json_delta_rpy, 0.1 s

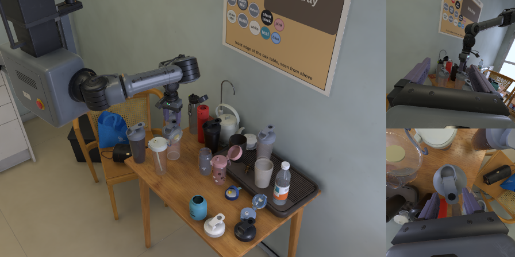R 469 -188 233, 0 0 -100, -22 98 0, 56. L 311 147 354, 70 -69 17, -70 -71 0, 94. Base. Camera -643 -1297 1410, 59 52 -62, 65 -76 -2

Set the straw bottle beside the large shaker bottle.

{"right": {"position": {"x": -4.2, "y": -0.7, "z": 8.0}, "rotation": {"roll": 0.0, "pitch": 0.0, "yaw": 3.0}}}
